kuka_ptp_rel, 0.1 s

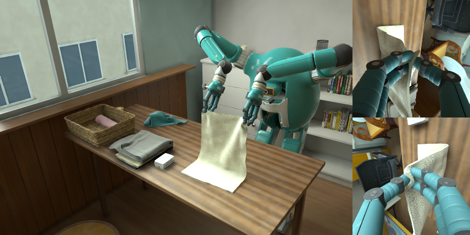R joints 143 56 -119 111 73 -53 -88, 591 -113 1030, 65 0 -76, -76 0 -65, 0, tips 0 -10 147, 12 6 147, -12 5 147. L joints 129 58 -100 110 -110 66 87, 592 101 1027, 63 0 -78, 78 0 63, 0, tips 0 10 145, 12 -4 146, -12 -3 146. Torso joints 436. Base. Camera 1610 655 1557, -66 -63 -40, -67 74 -6

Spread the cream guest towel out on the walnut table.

R: PTP_REL {A1 -0.72, A2 -0.03, A3 -0.05, A4 1.36, A5 0.44, A6 -0.09, A7 0.69}
L: PTP_REL {A1 -0.61, A2 -0.09, A3 -0.37, A4 1.37, A5 0.56, A6 0.07, A7 0.93}
